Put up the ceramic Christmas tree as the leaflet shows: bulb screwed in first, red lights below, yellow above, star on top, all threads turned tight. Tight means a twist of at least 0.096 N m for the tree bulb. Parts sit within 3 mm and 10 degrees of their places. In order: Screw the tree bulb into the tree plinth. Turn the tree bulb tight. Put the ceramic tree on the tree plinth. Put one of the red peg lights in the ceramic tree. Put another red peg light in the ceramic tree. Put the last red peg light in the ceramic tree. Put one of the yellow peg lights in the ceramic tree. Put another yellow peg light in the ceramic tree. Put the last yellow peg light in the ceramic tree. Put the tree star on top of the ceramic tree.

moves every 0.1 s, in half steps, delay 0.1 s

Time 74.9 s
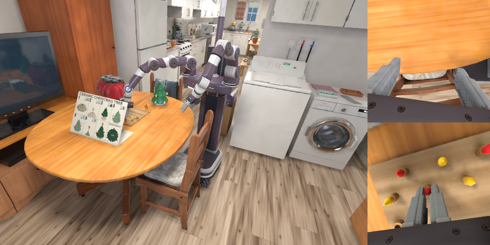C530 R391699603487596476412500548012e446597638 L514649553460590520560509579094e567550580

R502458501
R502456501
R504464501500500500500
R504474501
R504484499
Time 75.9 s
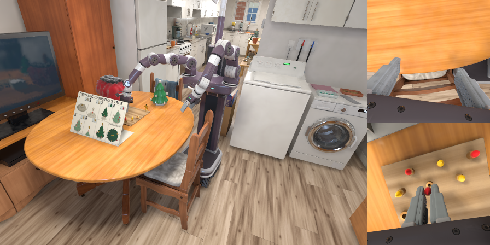C530 R391688603487596476412500548012e446587639 L513649553460590520560509579094e567550580

R516482550500498500500
R525476576
R531476595500496500500
R535478605500496498500
R538478608500496498500
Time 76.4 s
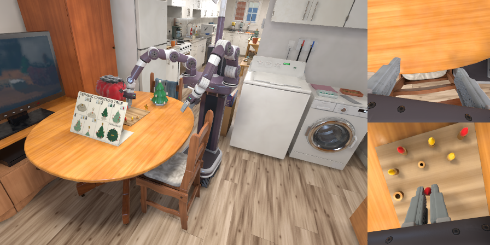C530 R395685618486596475411499547012e446576647 L514649553460590520560509579094e567550580

R540478608501496498500
R540478608502496500500
R544480607500494498500
R544480607
R546480606501494498500
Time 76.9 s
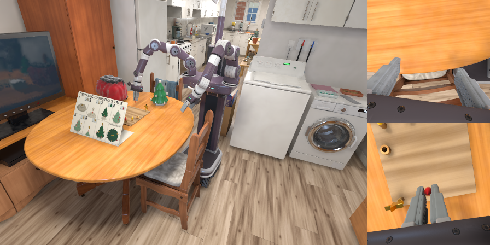C530 R404679646488596475410500543012e448565665 L514649553460590520560509579094e567550579

R546482606502494500500
R546482604502492500500
R544480607500490498500
R544480607500488498500
R543482609501486498500
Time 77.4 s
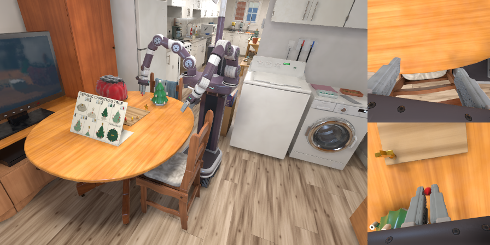C530 R415675674489596474407500537012e453558684 L514649553460589520560509579094e567550579

R544486607501484498500
R546488606502482500500
R551492603502480500500
R561498599502480500500
R575508589501478498500
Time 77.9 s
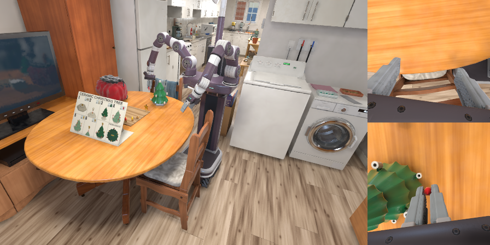C530 R427672702494596473403500523012e461556702 L514649553460590520560509579094e567550579

R586518576501478498500
R595528560501480498500
R599536542502482500500
R590540522502486500500
R577540504501488498500e515520536 Le500502500
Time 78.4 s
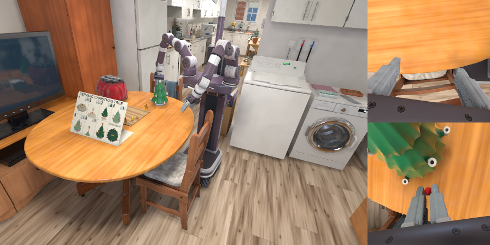C530 R449677721499596473400500505012e471559717 L514649553460590520560509579094e567550579

R553534489
R530526480500496500500
R513516485500498500500
R504504493
hold
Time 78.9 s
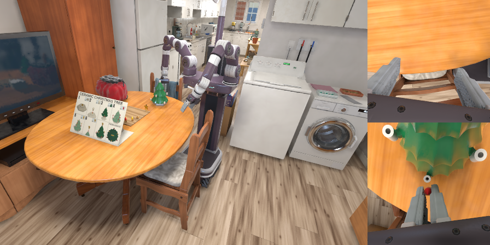C530 R461686719501596473400501500012e472563722 L514649553460590520560509579094e567550579

hold
hold
R503498495
R502500491
R502500489
R503500489
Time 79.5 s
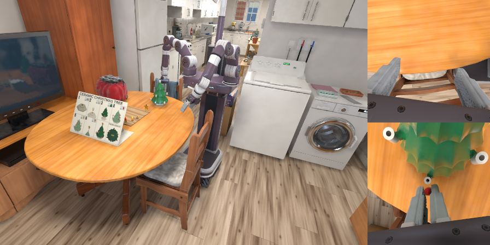C530 R461686718501596474400501499012e472563721 L514649553460590520560509579094e567550579

R504500491
R504500491
R502502491
R502506493
R501508496
